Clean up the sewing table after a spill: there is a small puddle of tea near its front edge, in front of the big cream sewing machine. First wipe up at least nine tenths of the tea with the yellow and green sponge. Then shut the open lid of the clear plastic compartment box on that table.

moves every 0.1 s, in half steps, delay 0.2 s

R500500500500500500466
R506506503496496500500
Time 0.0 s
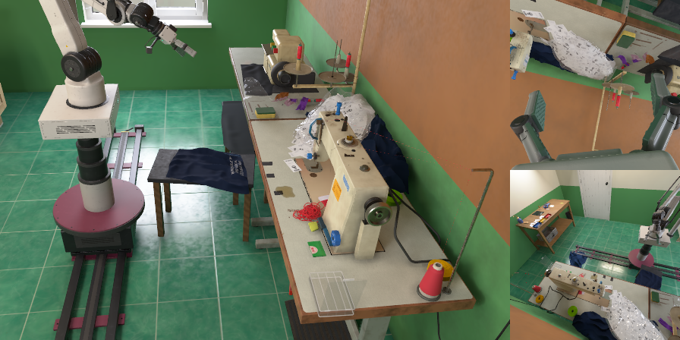C532 R435667738573567512457531585126e277584769

R515512511492490501500
R526524520484480501500
R537532529478470502500
R543540534472464500500
R549544538470460501500
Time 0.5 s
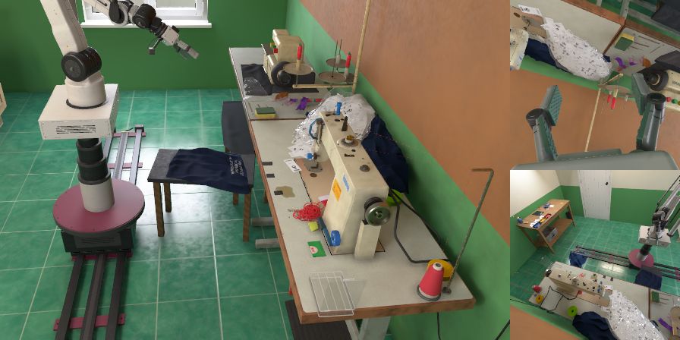C532 R437669740572568513451535580092e279583768

R552546540468460501500
R552546540468460503500
R552546540468460503500
R550548540468458503500
R552548540468458503500
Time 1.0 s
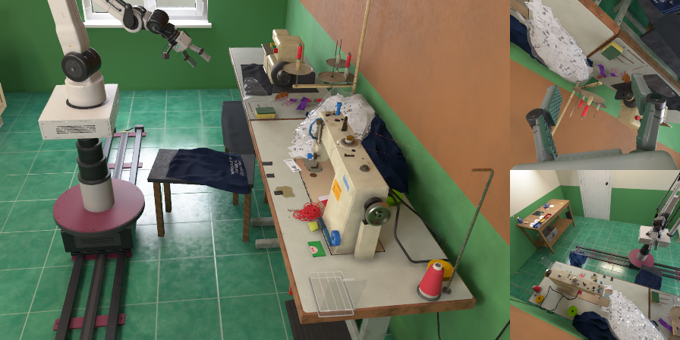C532 R447678748567572517433549555092e294579762

R551548538468458503500
R552546540468458503500
R551546538468458503500
R550546540468460501500
R551546538468460501500
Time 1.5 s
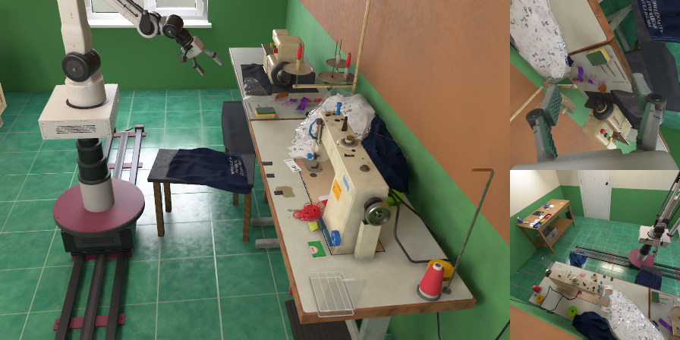C532 R457687755561577519421557522092e311578758

R550546540468460501500
R552546540468458501500
R552546540470458499500
R552546540470458497500
R551546538472458496500
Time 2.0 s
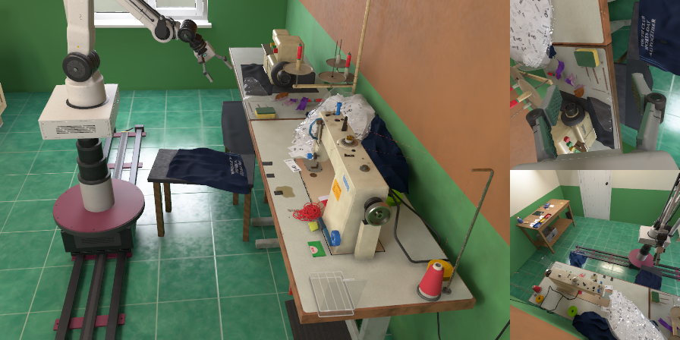C532 R468697763555581518419558486092e328579757

R554546540471458494500
R554548540471458494500
R554548540469458495500
R552548540469456495500
R552546540469456495500
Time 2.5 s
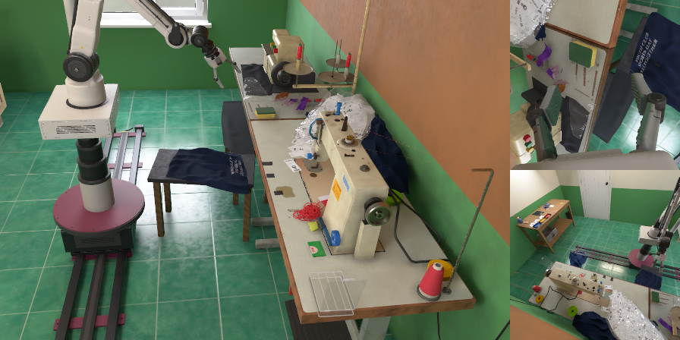C532 R479707772553583516432553450092e347584759

R554548540471456494500
R556550541471458494500
R558552539471458494500
R558550539471458494500
R556550539471458494500
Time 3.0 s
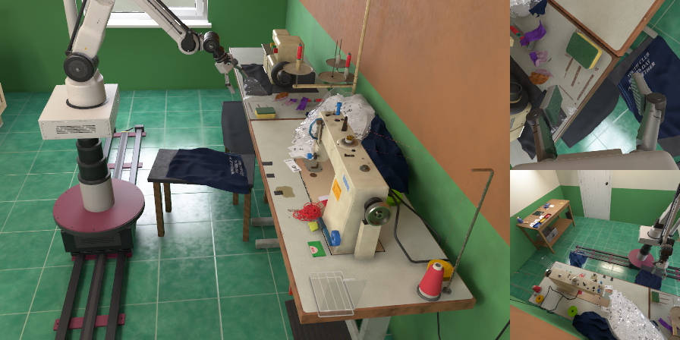C532 R489716779552584515451543425092e359588761

R555550535471458494500
R553552536471458494500
R553552534469458495500
R551550532469458495500
R551550530469458495500
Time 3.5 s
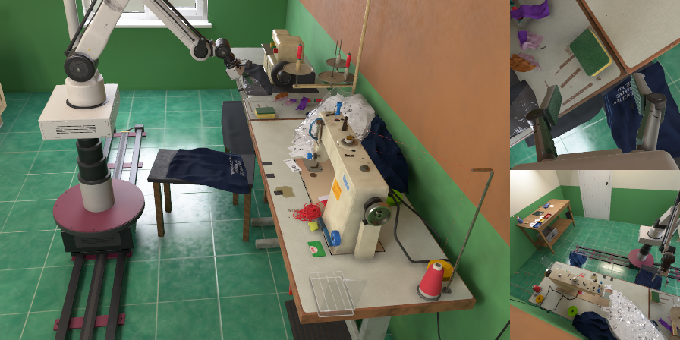C532 R500726786551585513477528407092e372596765

R549548528472458496500
R548548524472458496500
R542542520476462496500
R533536515480470496500
R523526512486480497500
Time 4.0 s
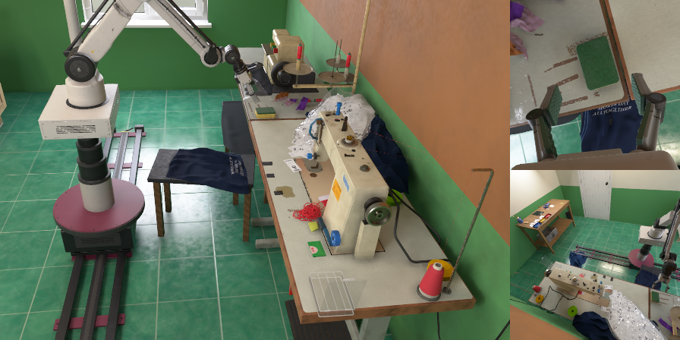C532 R511736792550586510509507401092e386607770

R513514507
hold
hold
hold
R510516499
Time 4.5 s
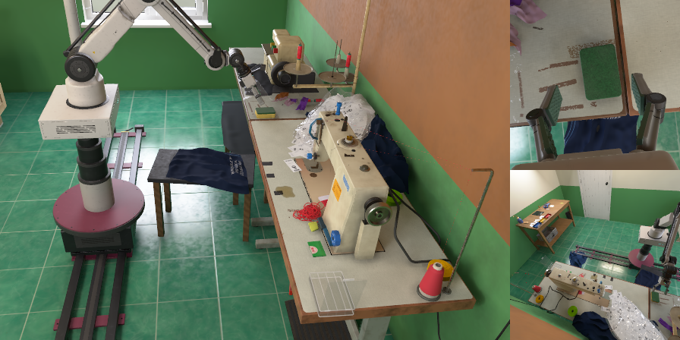C532 R514740794550586509517500401092e389610772

R518534498
R528550498
R532556497
R532558497
R532560497
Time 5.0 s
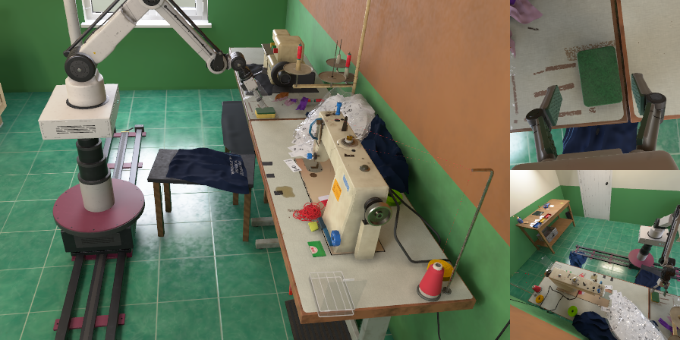C532 R516745794550586509517500402092e392614772

R530556497
R528550496500502500500
R520534496
hold
R504508500
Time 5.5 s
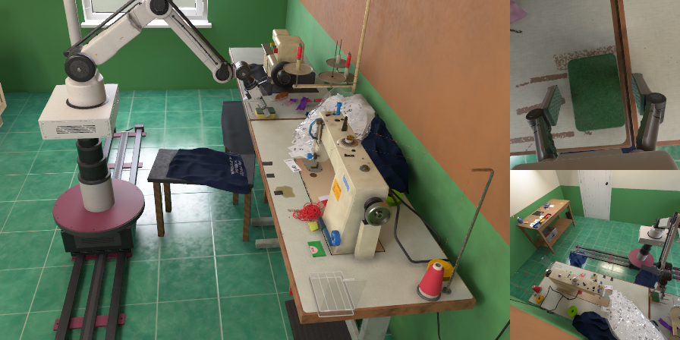C532 R522756793550586509517500401092e400623772

R500502500500500500460
R500502500500500500460
R500500500500500500460
R500500500500500500462
hold
